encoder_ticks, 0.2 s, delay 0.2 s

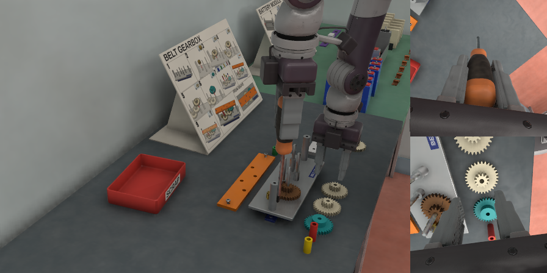R joints -50 39 26 104 0 10 -41, 287 79 954, 1 1 -100, -100 0 -1, 42. L joints 32 -4 30 107 0 47 -1, 322 356 1181, 0 -1 -100, -53 85 0, 30. Torso joints 854. Base. Camera 127 1055 1541, 38 -79 -47, -90 -45 2
1484,2489,2348,3226,2050,2163,1585,42,2417,1999,2389,3267,2050,2588,2041,30,854,0,0,2048

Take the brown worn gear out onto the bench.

1537,2531,2269,3110,2050,2321,1532,42,2418,1999,2389,3267,2050,2588,2040,21,854,0,0,2048
